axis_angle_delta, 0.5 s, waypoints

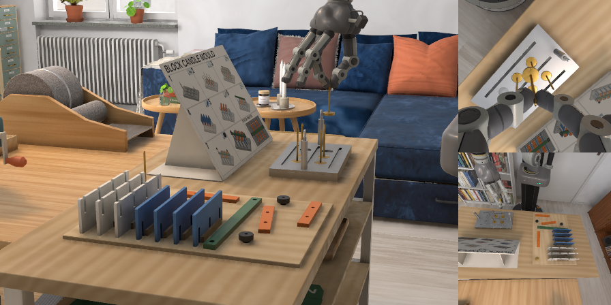R 467 -160 1005, 7 9 -99, 65 76 11, 0, tips 0 -12 175, 30 94 176, 0 10 178, -30 97 176. Camera -26 1428 1264, 41 -87 -26, -90 -43 -1

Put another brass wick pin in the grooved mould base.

position: 3.0 -9.5 -5.2; rotation: -0.46 -0.28 -0.84 0.6; thumb: 0.0 1.1 -0.5; index: 0.0 0.0 0.0; middle: 0.0 -1.8 -0.8; ring: 0.0 0.0 0.0
